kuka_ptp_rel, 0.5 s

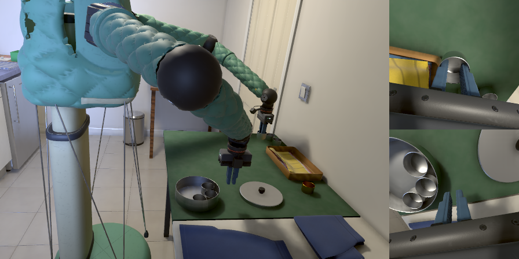R joints 82 70 -117 124 -114 63 -29, 536 -371 104, -1 0 -100, 100 0 -1, 10. L joints 82 30 -110 84 -95 65 -124, 845 122 103, 0 0 -100, 1 100 0, 22. Torso joints 852. Base. Camera 226 -1238 646, 16 92 -36, 99 -14 9

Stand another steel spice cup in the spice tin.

R: PTP_REL {A1 0.61, A2 -9.07, A3 3.11, A4 -11.16, A5 6.49, A6 0.39, A7 -3.42}
R: GRIP(9.9)
L: PTP_REL {A1 0.82, A2 -0.72, A3 -1.31, A4 11.56, A5 -4.55, A6 0.62, A7 13.18}
L: GRIP(29.9)
